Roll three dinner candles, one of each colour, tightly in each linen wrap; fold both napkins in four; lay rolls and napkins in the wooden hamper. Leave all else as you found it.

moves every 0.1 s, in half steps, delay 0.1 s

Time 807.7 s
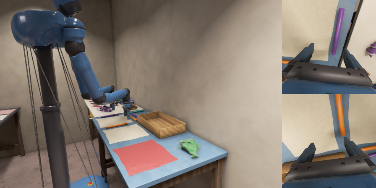C510 R463613588500600500463500593094e422551520 L414613669500600500462500593094e372558601

hold
R496502501 L498502500
R490504502500500500487 L496504501500500500487
R479510505500498500500 L493510504500498500500
R469514507500496500479 L489516505500496500475
R459520510 L487520505500496500500
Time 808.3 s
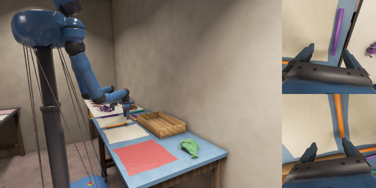C510 R461614589500600500462500593083e421552519 L414614669500600500462500593094e372558601

R449524512500496500487 L483522508500496500464
R447526512 L481524508500494500500
R448526514500496500487 L481526508500494500480
R447528512500496500500 L483528508500496500500
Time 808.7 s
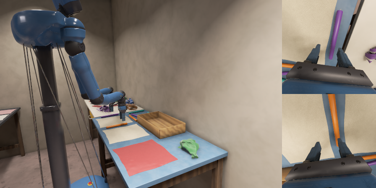C510 R450620592500600500460500591056e418553519 L410620671500600500458500591056e371558601

R451530511502496500497 L483530508500496500500
R461530509500496502500 L487530505500496500497
R471530507 L490530502
R481526505 L492526502502498500500
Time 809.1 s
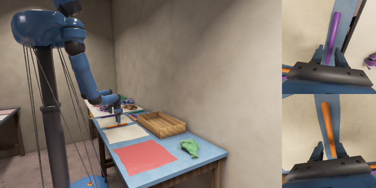C510 R440626594500600500457500590040e414553520 L407626672500600499456501590040e371558602

R490518500502500500500 L496520501
R496510499 L498510499
R500504498
L500500500
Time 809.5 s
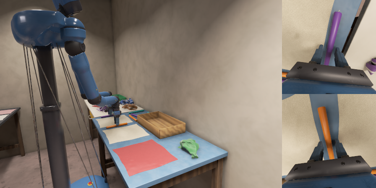C510 R437631595500600500456500590040e414553521 L406631673500600500455500589040e370558602

hold
R500500500
R500502500 L500500500
R500504500 L500504500
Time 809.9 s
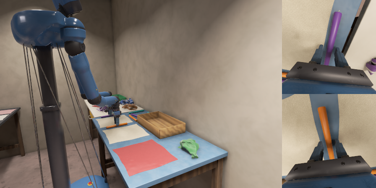C510 R437631595500600500456500590040e414553520 L406631673500600500455500589040e370558602

R500506500 L500506498
R500506500 L500506498
R500506500 L500506500
R500506500 L500506500
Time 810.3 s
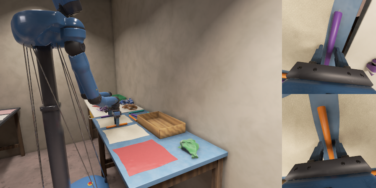C510 R437632595500600500456500590040e414552521 L406632673500600500455500589040e370558602

R500506500 L500506500
R500506498 L500506500
R500506498 L500506500
R500506498 L500506500
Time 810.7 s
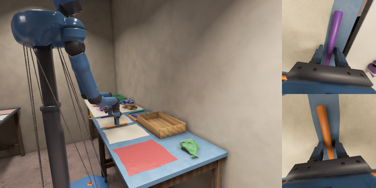C510 R437634595500600500456500590040e414552521 L406634673500600500455500589040e371558603

R500506500 L500506500
R500506500 L500506500
R500506500 L500506500
R500506500 L500506500
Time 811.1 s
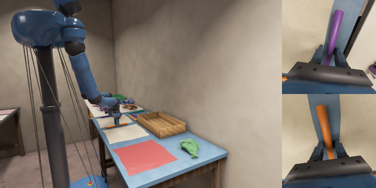C510 R437635594500600500456500590040e414552522 L406635673500600500455500589040e371558603

R500506500 L500506500
R500506500 L500508500
R500500500 L500500500
hold
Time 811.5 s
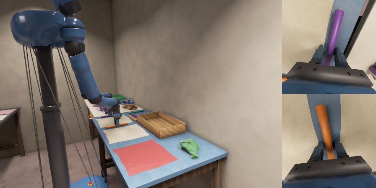C510 R437636594500600500456500590040e414552522 L406636673500600500455500589040e371558604

hold
hold
hold
hold
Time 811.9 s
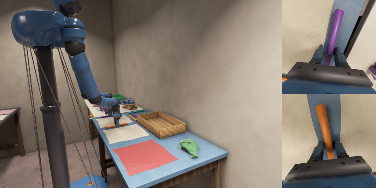C510 R437636594500600500457500590040e414552522 L406636673500600500455500589040e371558603

R500496500 L500496500
R500492500500500500496 L500492500500500500496
hold
R498498500
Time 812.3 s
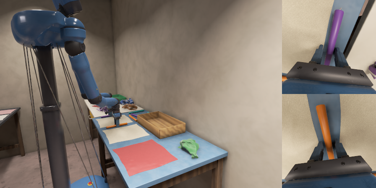C510 R437635595500600500456500590040e414552522 L406635673500600500455500589040e371558603

L498498499
R500498500500500500496
L500500500500500500496
R500500500500500500496
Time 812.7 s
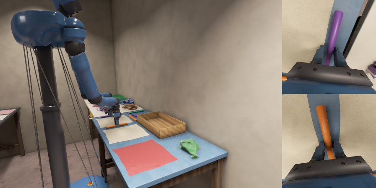C510 R437635595500600500456500590032e414552522 L406635673500600500455500589036e371558603

R500500500 L500498500500500500496
R500500500500500500496 L500498500
L500500500500500500496
R500498500500500500496
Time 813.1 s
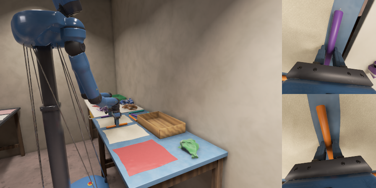C510 R437635595500600500456500590024e414552522 L406635673500600500455500589028e371558603

L500500500500500500496
R500500500500500500496
L500498500500500500496
hold
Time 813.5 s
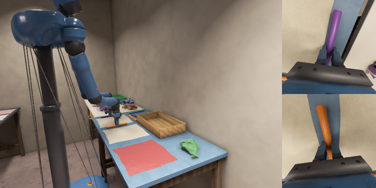C510 R437635595500600500456500590021e414552522 L406635673500600500455500589021e371558603

hold
L500500498
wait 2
R500490498500498500500 L500490500
R500480498 L500480500500502500500
R505472495500494500500 L503472495500506500500
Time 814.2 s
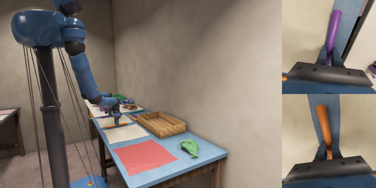C510 R437634595500600500456500590020e414552522 L406634673500600500455500589020e371558603

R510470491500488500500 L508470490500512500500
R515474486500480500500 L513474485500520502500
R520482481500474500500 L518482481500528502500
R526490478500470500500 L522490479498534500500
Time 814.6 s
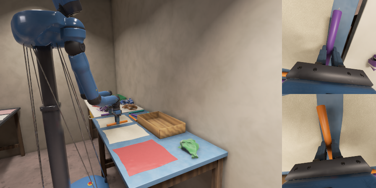C510 R439629593500600500450500587020e414553518 L407629671500600500461500592020e370559601

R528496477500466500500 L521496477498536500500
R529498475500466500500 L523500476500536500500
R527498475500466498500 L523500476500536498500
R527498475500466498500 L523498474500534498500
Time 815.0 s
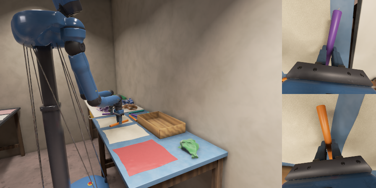C510 R445627588499600501428499570020e415555515 L412627666499600500489500599020e370559599

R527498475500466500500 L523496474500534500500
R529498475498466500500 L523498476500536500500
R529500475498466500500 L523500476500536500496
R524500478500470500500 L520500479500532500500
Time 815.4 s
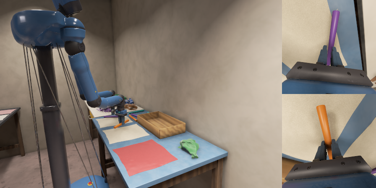C510 R451627582500600500413500549020e416555512 L417627660500600500517500599017e370559597

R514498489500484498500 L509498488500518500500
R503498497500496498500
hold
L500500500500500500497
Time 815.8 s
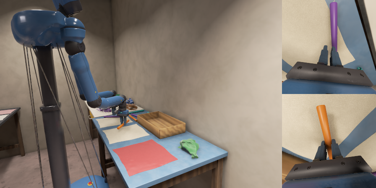C510 R455627579500600500407500536020e416556510 L420626657499600500531500595013e370559596

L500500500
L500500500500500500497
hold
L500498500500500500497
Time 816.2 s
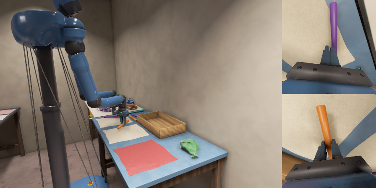C510 R454627579500600500407500536020e416556510 L420627657499600500531500595005e370559596

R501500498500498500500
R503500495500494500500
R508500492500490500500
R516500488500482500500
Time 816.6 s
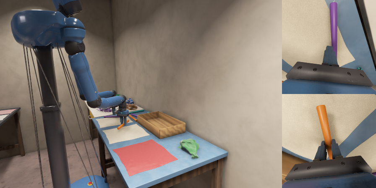C510 R455627579500600500406500534020e416556510 L420626657499600500531500595000e370559596

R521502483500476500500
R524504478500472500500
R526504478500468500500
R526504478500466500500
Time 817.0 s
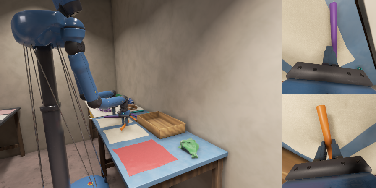C510 R459627575500600500402500518020e417556509 L420626657499600500531500595000e370559596

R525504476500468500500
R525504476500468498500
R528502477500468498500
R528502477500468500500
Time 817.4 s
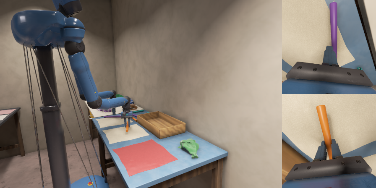C510 R465628570500600500400500492020e418556507 L420626657499600500531500595000e370559596

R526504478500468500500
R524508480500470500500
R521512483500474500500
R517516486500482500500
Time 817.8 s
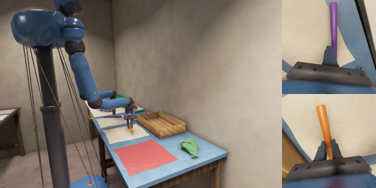C510 R470629566500600500404500471020e419556506 L420626657499600500531500595000e370559596

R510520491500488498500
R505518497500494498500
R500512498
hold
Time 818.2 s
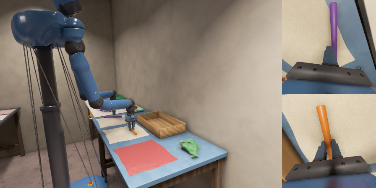C510 R473633563500600500409500459020e421556506 L420626657499600500531500595000e370559596

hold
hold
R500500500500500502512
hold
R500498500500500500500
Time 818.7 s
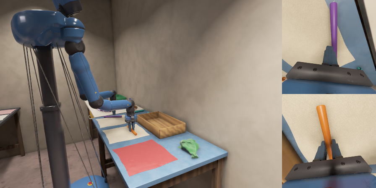C510 R473635563500600500409500459020e421556506 L420626657499600500531500595000e370559596

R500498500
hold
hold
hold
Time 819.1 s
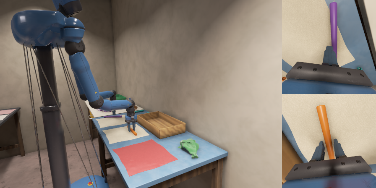C510 R473635563500600500409500459032e421556506 L420626657499600500531500595000e370559596

hold
L498500500500496500500
L495502503500494500514
L491502506500490500500
L490502511500484500528
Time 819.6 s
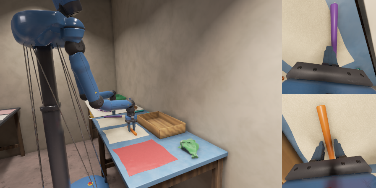C510 R473635563500600500409500459032e421556506 L419627658499600500528500596000e370559596

L487504513500480500500
L485506514500478500534
L486508511500480500500
L490510509500484500500
